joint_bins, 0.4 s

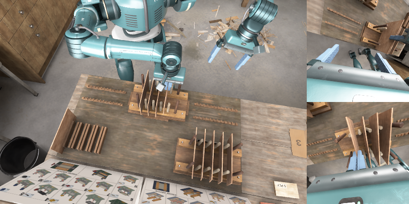R joints 111 13 -99 80 -68 89 -85, 477 -13 192, -1 1 -100, -50 -87 0, 2. L joints 126 49 -108 90 -55 83 -163, 489 211 275, 9 -33 -94, -39 -88 27, 110. Torso joints 364. Base. Camera 841 -198 874, -42 14 -90, 32 95 0

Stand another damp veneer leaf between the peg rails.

119 129 123 134 120 118 131 0 128 128 128 128 128 128 128 254 128 128 128 128
